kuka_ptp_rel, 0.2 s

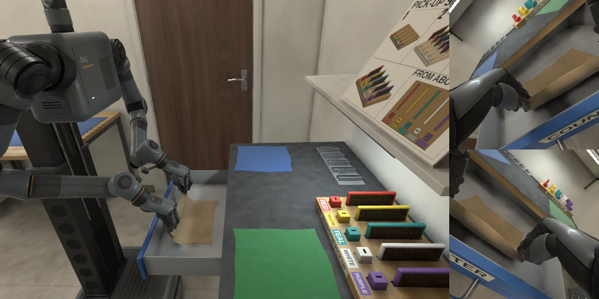R joints -35 24 -36 110 -38 -36 57, 330 -166 766, 10 0 -100, 100 0 10, 0, tips 16 40 124, 24 50 125, 6 51 125, -13 47 121. L joints 0 32 -74 103 -36 -66 90, 337 34 765, 9 1 -100, -100 0 -9, 0, tips 16 -43 124, 24 -54 126, 6 -53 125, -13 -48 121. Torso joints 759. Base. Camera 577 -812 1379, -6 89 -45, 100 4 -5

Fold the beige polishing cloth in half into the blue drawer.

R: PTP_REL {A1 0.24, A2 -1.07, A3 0.79, A4 -1.61, A5 -2.06, A6 2.05, A7 1.18}
L: PTP_REL {A1 0.25, A2 -0.22, A3 0.04, A4 -1.38, A5 -1.81, A6 1.02, A7 1.51}
